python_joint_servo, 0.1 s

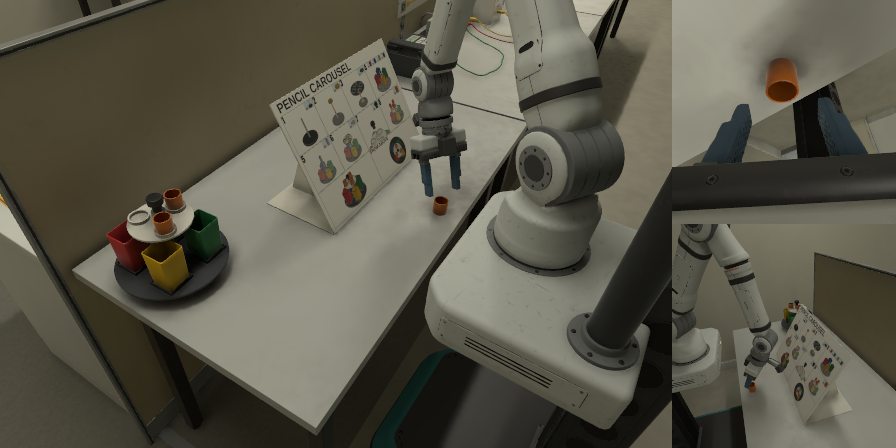R joints 33 34 134 -1 37 0, 296 -153 66, -35 22 -91, -53 -85 0, 58. Torso joints 491. Base. Camera -9 670 703, 44 -61 -66, -81 -58 -1
arm.servo_j([0.570, 0.591, 2.330, -0.010, 0.641, 0.002])
arm.gripper.move(0.058)
torso.move(0.491)
base.move(0.000, 0.000, 0.000)

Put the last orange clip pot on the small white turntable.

arm.servo_j([0.572, 0.668, 2.315, -0.001, 0.584, -0.001])
